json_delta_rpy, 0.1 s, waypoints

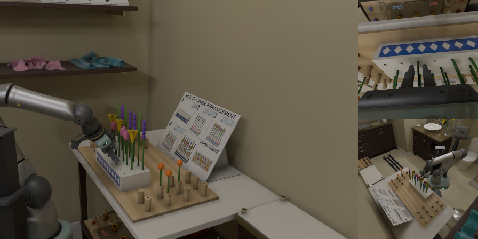R 235 -221 99, 37 -38 -85, 72 70 0, 18. Camera -920 -733 670, 93 21 -31, 24 -97 4

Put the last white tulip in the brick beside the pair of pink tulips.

{"arm": {"position": {"x": 0.3, "y": 0.2, "z": 0.3}, "rotation": {"roll": 0.0, "pitch": -0.2, "yaw": 0.0}, "grip": 0.22}}
